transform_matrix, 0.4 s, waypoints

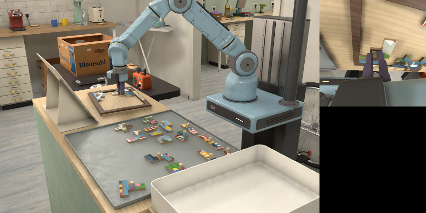R 572 -224 944, 0 -1 -100, 27 -96 0, 10. Base. Camera 1135 1109 1417, -46 -81 -36, -86 50 -2
matrix: 0.964 0.267 -0.004 0.572 0.267 -0.964 -0.005 -0.224 -0.006 0.004 -1.000 0.944; gripper: 0.010
base: 0.000 0.000 0.000

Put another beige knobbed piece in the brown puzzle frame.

matrix: 0.973 0.230 -0.005 0.537 0.230 -0.973 -0.002 -0.379 -0.006 0.001 -1.000 0.940; gripper: 0.000
